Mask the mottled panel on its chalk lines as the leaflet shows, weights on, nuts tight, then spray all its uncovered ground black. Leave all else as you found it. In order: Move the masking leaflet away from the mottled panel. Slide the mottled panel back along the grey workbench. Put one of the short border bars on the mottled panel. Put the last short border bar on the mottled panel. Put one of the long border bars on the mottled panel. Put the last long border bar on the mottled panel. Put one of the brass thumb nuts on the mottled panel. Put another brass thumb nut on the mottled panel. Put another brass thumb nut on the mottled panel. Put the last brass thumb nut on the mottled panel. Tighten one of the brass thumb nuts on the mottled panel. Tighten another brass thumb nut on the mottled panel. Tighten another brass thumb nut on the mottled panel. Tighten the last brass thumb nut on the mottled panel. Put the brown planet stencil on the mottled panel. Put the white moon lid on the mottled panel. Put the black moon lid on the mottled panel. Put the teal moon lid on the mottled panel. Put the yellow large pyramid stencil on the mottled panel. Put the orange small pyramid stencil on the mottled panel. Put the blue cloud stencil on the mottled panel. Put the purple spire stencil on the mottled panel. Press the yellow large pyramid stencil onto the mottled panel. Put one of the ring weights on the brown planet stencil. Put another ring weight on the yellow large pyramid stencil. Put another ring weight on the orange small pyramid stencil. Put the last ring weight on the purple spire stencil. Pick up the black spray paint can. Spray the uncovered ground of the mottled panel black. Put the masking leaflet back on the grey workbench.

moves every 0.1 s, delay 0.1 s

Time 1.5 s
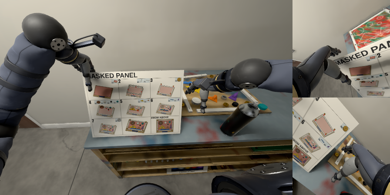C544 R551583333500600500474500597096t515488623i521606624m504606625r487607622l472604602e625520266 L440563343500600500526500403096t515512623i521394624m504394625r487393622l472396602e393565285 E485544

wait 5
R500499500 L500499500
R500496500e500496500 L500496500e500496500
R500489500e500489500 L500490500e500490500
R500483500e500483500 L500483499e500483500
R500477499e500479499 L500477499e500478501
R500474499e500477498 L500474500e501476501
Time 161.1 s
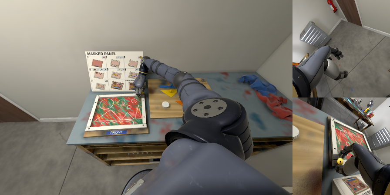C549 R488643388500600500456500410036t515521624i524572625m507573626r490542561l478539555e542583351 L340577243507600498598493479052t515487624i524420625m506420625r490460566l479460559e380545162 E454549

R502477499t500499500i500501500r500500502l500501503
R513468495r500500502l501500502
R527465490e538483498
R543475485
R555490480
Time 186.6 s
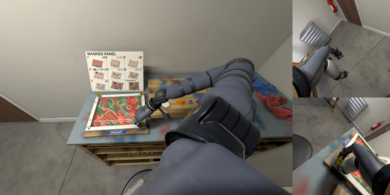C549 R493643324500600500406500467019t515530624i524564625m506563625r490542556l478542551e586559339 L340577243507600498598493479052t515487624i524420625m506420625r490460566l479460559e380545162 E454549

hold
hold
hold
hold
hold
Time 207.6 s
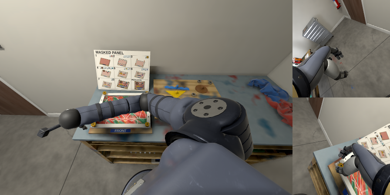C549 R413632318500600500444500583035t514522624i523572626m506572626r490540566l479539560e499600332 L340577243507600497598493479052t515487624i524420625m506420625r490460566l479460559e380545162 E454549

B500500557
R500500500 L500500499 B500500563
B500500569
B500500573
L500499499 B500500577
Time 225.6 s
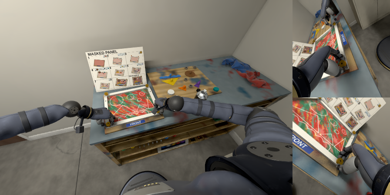C549 R517643348500600500462500593019t515530624i524564625m506563625r490543556l478542551e605589302 L441644324499600500408499461019t516470624i524436625m507436625r490457556l478458551e373562261 E483549

R500500500500546500500 L500500500500546500500
R500500500499548500500 L501500500500548500500t499489497
R500500500499539499500 L500499499500540500500t499490497i499503499
R500500500500526499500 L500499499500527500500e517499520
R500499499500518499500 L500499499500518501500t499491497m500506498
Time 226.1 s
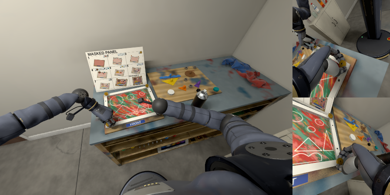C549 R517643347499600499538501593019t515529624i524563625m506563625r490543556l478542551e586605304 L441644324500600500407500538019t516470624i524436625m507436625r490457556l478458551e383572272 E483549

R500499499500515499500 L500499499500516501500
R498500500500514500500e490491516 L500500500500516500500t499490497
R499500500500515500500t501510497i499496499m500496498e497466534 L500499500500515500500t500488497
R500500500499517500500t502511497i499495499m500494498e496454540 L500499500500516501500t500487496i499504499m499507497
R500500500499521500500t503512496i499494498e490455537 L500500500500520501500
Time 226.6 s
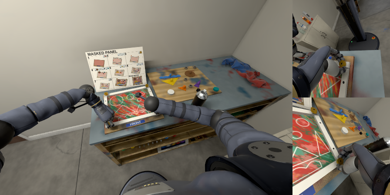C549 R517643348500600500565500576019t515530624i524564625m506564625r490543556l478542551e579601312 L440643324500600500424500565019t515470624i523436625m507436626r490457556l478458551e389571278 E483549

R501499500499519500500t503513496e489466526 L500499499500519500500
R501499500499510500500m500493497 L500499499500510500500
Rt503514496
Rt503515496i498494499
Rt503516495i498493498 Lt500486496i500505498m500508497
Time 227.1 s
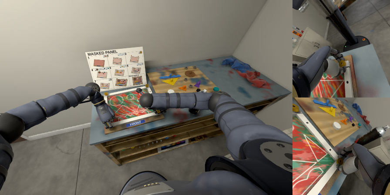C549 R517643347500600500581500558019t515530624i524563625m506563625r490543556l478542551e575588322 L440644324500600500441500581019t515470624i523436625m506436625r490457556l478458551e393571282 E483549

hold
hold
R501499499 Lt499485496
Lt499484495i499505499
Rt502515496m500494498
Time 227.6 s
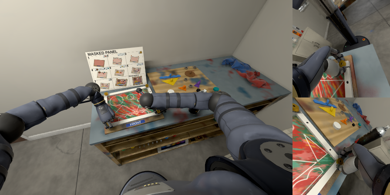C549 R517643347500600500581501559019t516530624i523563625m506563625r490543556l478542551e575588322 L440644324500600500441500581019t515470624i524437624m506436625r490457556l478458551e393571282 E483549

Rt501510498i499496499m500496499
Lt500485496
hold
R501499499t501509498m500497499 L501499500t500488496i499504499m500507497
Rt500504499i500498499m500499499e500496502 Lt500494499i500502500m500503499
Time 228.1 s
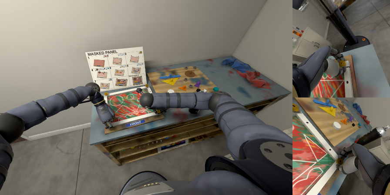C549 R517643347500600500581501559019t516529624i523564625m506563625r490543556l478542551e576588322 L440644324500600500441500581018t515470624i524437625m506436625r490457556l478458551e393571282 E483549

R501499500500499500500t500499500i500501500m500501500 Lt500501500i500499500m500499500
Rt500498500i500502500m500502500e500492504 Lt500502500i500498500m500498500
Rt500497500i500503500m500503500 Lt500503500i500497500m500497500
R500500499500494500500t500497500i500504500m500504500e504493502 L500500500500493500500t500503500i500496500m500496500
R500500499500484500500t500495500i500504500m500506500r500499502l500499501 L500500500500483500500t500505500i500495500m500495500r500501502l500501502
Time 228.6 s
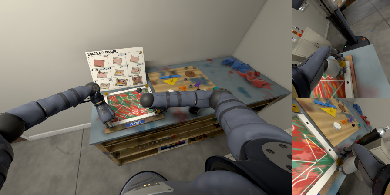C549 R517643348500600500580500559024t516526625i523566625m506565625r490543556l478542551e576585324 L441643324500600500441500581024t515473624i524434625m506434625r490457556l478458551e394571282 E483549

R500499500500471500500t499497500i500503500r500498506l501498506 L499500499500470500500r500502506l500501503e480500483
R499500500500459500500i500502500r500499504l500499504 L499500499500459500500m501498500r500501505l501503504
R499500499500453500500r500497504l501499503 L499500499500453500500i500499500r500501503l501501505
R500499499500452501500r500498504l501499503 L500500499500452500500r500500502l500500503e470496467
R501499499500452501500 L500499499500452500500r500500502l500500503
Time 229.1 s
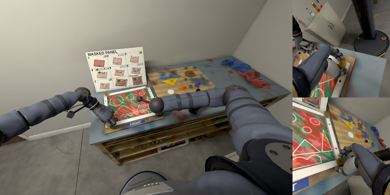C549 R517644348501600499533501594033t515523625i523571625m506571625r490541561l478540555e588578321 L440644324499600500406499533033t515477624i524429625m506429625r490459561l479461556e383572271 E483549

R501499500500452501500 L500499500501452500500r500500502
R500499500500457501500r500500502l500500502 L500500500501457499500r500500502e483483480
R500500500500466501500 L500500499501466499500r500500502l501500501
R500500501500471501500r500501501 L499500500500471500500r500500502
R500500501500471501500r500501501e509484495 L500500499500472500500e495498492
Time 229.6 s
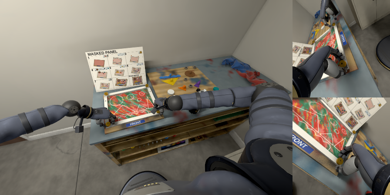C549 R517643347501600499454501589034t515522625i523571625m506571625r490539565l478539559e604568313 L440643325499600500411499454034t515477624i524429625m506429625r490459564l478461559e372564260 E483549

R500500500500471501500 L501500499500471499500r500501501e495517484
R500500500500471500500 L501500499500470499500e498532481
R500499500500471500500 L499500500501470500500e501537481
R500499501500473500500 L499500501501472501500e505536485
R500500501500475500500 L499500501500475501500
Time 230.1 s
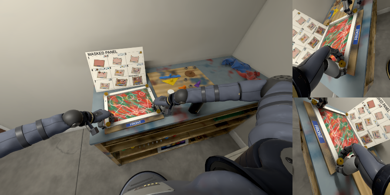C549 R517643347501600500414501551034t515522625i523571625m506571625r490540566l478539559e606559313 L441643324500600499448500415034t515477624i524429625m507429625r490460566l479461559e370574252 E483549

R501500501500476500500e494493506 L500500501500476500500
R501500501500477500500t500505500i500497500m500496500 L500500501500476500500t500496500i500503500m500504500
R500500499500476500500t500506500i500496500m500495500 L501500500500476500500t500495500i500504500m500505500
R499500499500477501500m500495500 L501500500500478501500t500495500i500504500m500505500
R499500499499485501500t500505500i500496500m500495500 L501500500500486501500t500496500i500504500m500505500
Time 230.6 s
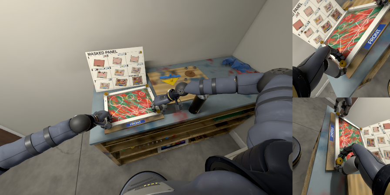C549 R517643348501600501400501509027t515526625i523568625m506568625r490540566l478539559e603556316 L440643324501600499492500400028t515475624i524432625m506432625r490460566l479461559e374585250 E483549

Ri500496500m500496500 L500500500t500496500i500504500
Rt500501500i500499501m500499500 Lt500496499i499501500m500502499
R500500499500502500500t501510497i500497499m500495498r500500499l500500499 L499500499500502500500t501488496i499504498m500505497r500500497l500500498
R500500500500511499500t502520493i499493497m500491496r500500497l501500497 L500500500500511500500t501488496
R500500500500520499500 L500500500500520500500t501488496i499506498m499506497r500500497l501500497
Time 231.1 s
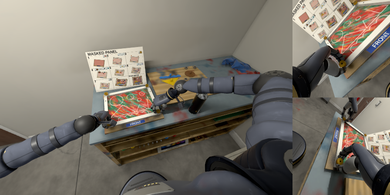C549 R517643348500600500400500496021t515529625i524565626m506565626r490540566l478539559e602558317 L440643324500600500504500400021t515470624i523435625m507435625r490460565l479461559e376587251 E483549

R500499499501524500500t501517495i499494498m499490496r500500497l501501497e506495495 L500499500500524500500t501485495i499507498m499507497r500500497
R500499499500525500500t501514496i499495499m499492497r500500497l501501497e509502492 L500499500500525500500t501482494i499508498m499508497l501499498
R500499499500525501500t501511497i499496500 L500499500500525499500t501479493i499510497m500510496r500500497l500500498
R500500500500526500500t501514496i499495499r500500497l500500498 L500499500500526499500t500481494i499509498m500509497l500500498e493478504
R500500500500529500500m500491497l500500498 L500499500500529500500t500479492i499510497m500510496r500499497l500500498
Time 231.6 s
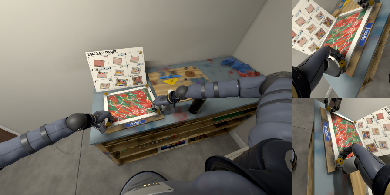C549 R517644347501600500408501538019t515531624i523564625m506565625r490540561l479540554e606558314 L440644324500600499461499408018t516469623i524436624m505437624r490460561l479460555e372580249 E483549

R501500500500532500500r500501497l500500498 L501500500500531500500t500484494i499507498m500507497r500499497l500499498
R501499500500533500500t501513496m500492497l500501498 L501500500500532500500t499485495l500499498
R501499500500533500500 L500499500500533500500t500483495r500499498
R501500501501534500500t501511497i500496499r500501498 L500499500500533500500t500482494i498508498m500508497l500499499
R501500501500536499500l500501499 L501499500500536499500t500481494m500509497r500499499l500499499
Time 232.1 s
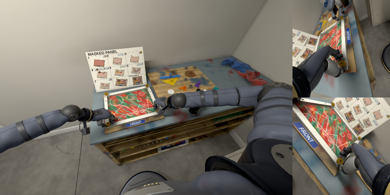C549 R517643347500600499444501583019t515531624i523564625m506565626r490541558l479541552e606567312 L440644324499600499417499444018t516469623i524436624m505437624r490459557l478459552e371571255 E483549

R500499500500541499500m500493497r500501499 L501499500500542499500t499482494m500508497r500498499
R500500500500546500500t500511497r499502499e468519518 L501500500500547500500t499483494
R501500501500548500500t500510497 L501500500499548500500t499484495m501508497
R501499501500549499500i499497499 L501499500499549500500t498485495i499508497m501507497
R501499500500549499500t501511497 L501499500500549500500t498486495r499500500
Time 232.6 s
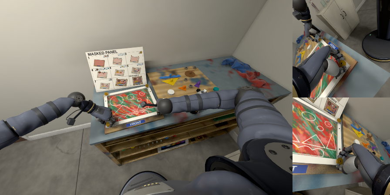C549 R517643347499600500520501598019t515530624i524563625m507564625r490543556l478542551e592578319 L440644324500600500402500519018t516469623i523436625m505437625r490457556l478458551e380575267 E483549

R501499500500544499500t501512497e465519508 L501499499500545501500i499507498
R501499499499535499500t501513496e473508508 L501499499499536501500
R501499499499523499500i499497499e482499508 L501499499499524501500t499483495i498508498m500508497
R501499500500511499500t501514496 L501499499500512501500
Ri499496499m499492497
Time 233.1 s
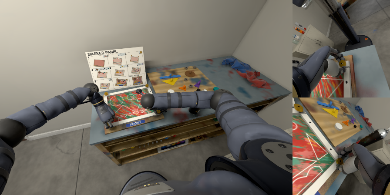C549 R517643347500600500579501561019t515530624i524564625m507564625r490543556l478542551e576585323 L441644324501600500439500579018t515469623i524436625m506436625r490457556l478458551e393575280 E483549

R501499499t501515496
R502499499 Lt498489497i499505499m500506498
Lt498491497m500505498
R501499499 Lm500504498
L501499498t498492497i499504498
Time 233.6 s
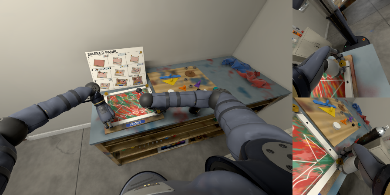C549 R517643347500600500581500558019t515530624i523563625m506564625r490543556l478542551e575585323 L441644324500600500441500581019t515469624i523435625m506436625r490457556l478458551e394575281 E483549

Rt501513496
Rm500493497 L501499498t499489497
Rt501512497i500497499m500493498 Lt499486496i499505499m500505498
Lt500483495i499507499m500507498
Lt500479493i499508498m500509497
